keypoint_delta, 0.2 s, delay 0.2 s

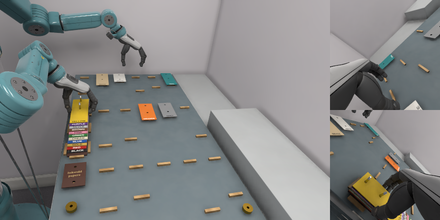R -255 457 699, -1 100 -1, 97 1 26, 52, tips 16 14 125, 22 81 126, 4 80 125. L -112 409 1055, 0 100 0, -97 0 -24, 66, tips 15 -6 124, 21 -87 126, 4 -87 126. Base. Camera 512, 5 52 85, 99 -10 0

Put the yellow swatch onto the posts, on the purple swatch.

R500500500504500501495500499t500500500i500501500 L522505506t500500500
